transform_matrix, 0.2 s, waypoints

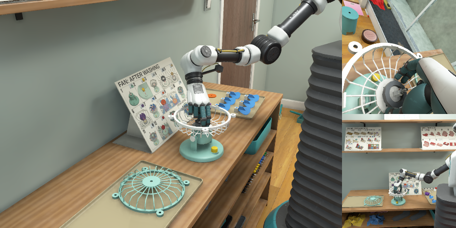R 573 -278 129, 0 0 -100, 47 88 1, 57, tips 15 11 124, 24 82 125, 6 83 125, -10 40 67, -21 39 59. Base. Camera 1295 485 627, -55 -73 -41, -79 61 -2
matrix: -0.882 0.471 0.003 0.573 0.471 0.882 0.004 -0.278 -0.001 0.005 -1.000 0.129; gripper: 0.057; thumb: 0.015 0.011 0.124; index: 0.024 0.082 0.125; middle: 0.006 0.083 0.125; ring: -0.010 0.040 0.067; little: -0.021 0.039 0.059
base: 0.000 0.000 0.000

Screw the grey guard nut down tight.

matrix: -0.881 0.473 0.001 0.574 0.473 0.881 0.005 -0.278 0.001 0.005 -1.000 0.129; gripper: 0.047; thumb: 0.015 0.016 0.124; index: 0.024 0.077 0.125; middle: 0.006 0.078 0.125; ring: -0.010 0.040 0.066; little: -0.021 0.039 0.060
